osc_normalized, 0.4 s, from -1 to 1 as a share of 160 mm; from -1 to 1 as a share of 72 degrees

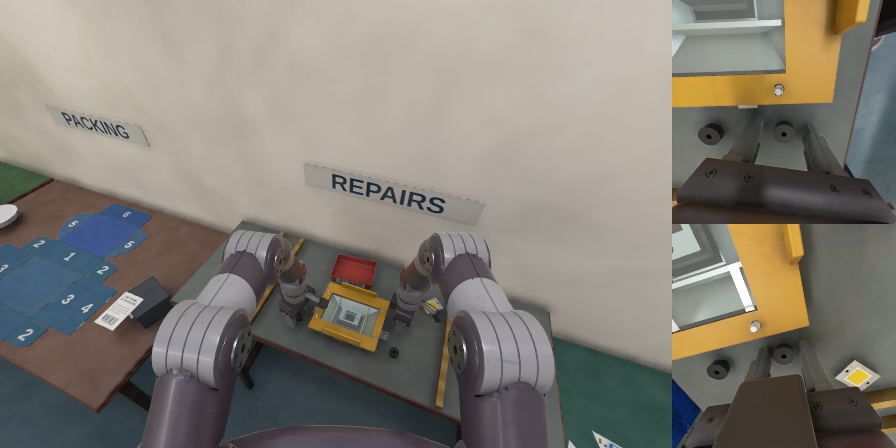R 485 -185 992, 1 0 -100, 91 -42 1, 42. L 500 130 991, 1 0 -100, -84 54 0, 55. Base. Camera 28 2 1839, 72 2 -69, 3 -100 0

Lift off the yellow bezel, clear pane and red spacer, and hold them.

[-0.014, 0.005, 0.318, 0.001, -0.005, 0.005, -0.06, -0.105, 0.036, 0.341, -0.005, -0.085, -0.067, -0.18, 0.000, 0.000, 0.000]
